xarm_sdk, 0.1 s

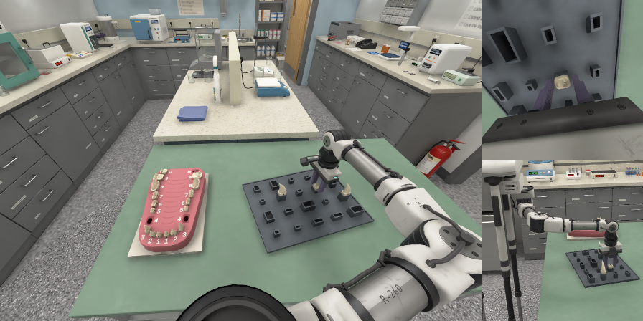R 714 -340 39, 0 0 -100, 98 21 0, 37. Base. Head -3 42. Camera 253 -5 606, 74 -5 -67, -6 -100 0
arm.set_servo_cartesian([713.6, -340.4, 39.1, 179.8, 0.3, 101.9])
arm.set_gripper_position(288)
base.move(0.0, 0.0, 0.0)
head.move(-3.5, 42.0)

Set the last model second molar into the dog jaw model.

arm.set_servo_cartesian([713.6, -340.5, 38.5, 179.8, 0.3, 101.9])
arm.set_gripper_position(0)
head.move(-3.4, 42.0)
